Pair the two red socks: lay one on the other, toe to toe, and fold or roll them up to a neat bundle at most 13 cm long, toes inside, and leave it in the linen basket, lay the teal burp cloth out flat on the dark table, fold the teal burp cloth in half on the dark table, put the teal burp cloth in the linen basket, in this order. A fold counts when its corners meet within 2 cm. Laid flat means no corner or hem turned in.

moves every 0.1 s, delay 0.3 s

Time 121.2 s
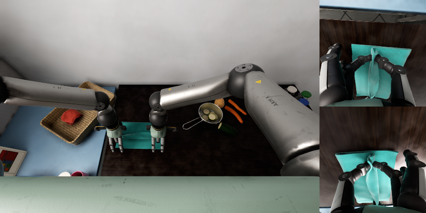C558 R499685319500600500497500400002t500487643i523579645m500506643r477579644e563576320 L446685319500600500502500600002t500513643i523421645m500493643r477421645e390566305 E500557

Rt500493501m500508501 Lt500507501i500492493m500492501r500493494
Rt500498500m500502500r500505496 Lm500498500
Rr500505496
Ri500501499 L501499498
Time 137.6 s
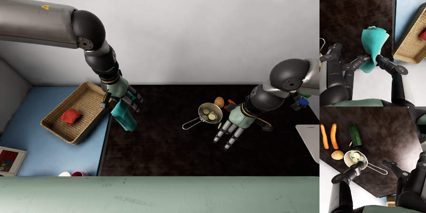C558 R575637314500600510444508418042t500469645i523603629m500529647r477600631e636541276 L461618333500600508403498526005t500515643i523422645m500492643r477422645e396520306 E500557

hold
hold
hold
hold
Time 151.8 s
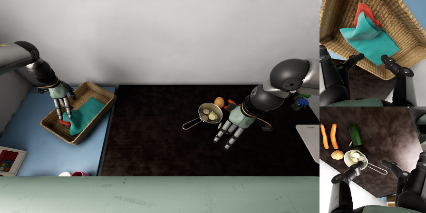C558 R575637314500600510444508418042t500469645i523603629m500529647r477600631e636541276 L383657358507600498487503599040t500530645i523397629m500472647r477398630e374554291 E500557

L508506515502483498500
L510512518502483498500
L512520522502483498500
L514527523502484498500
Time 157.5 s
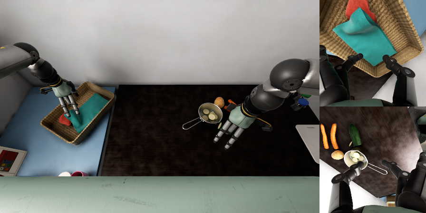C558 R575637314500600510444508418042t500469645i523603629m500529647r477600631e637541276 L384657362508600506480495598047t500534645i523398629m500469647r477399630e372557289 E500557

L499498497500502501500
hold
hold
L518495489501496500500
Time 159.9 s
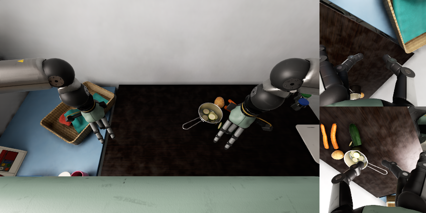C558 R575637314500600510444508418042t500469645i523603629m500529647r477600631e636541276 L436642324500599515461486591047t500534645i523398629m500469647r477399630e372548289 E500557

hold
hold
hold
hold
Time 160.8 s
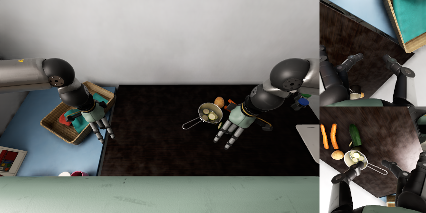C558 R575637314500600510444508418042t500469645i523603629m500529647r477600631e636541276 L436642324500599515461486591047t500534645i523398629m500469647r477399630e371548289 E500557

done
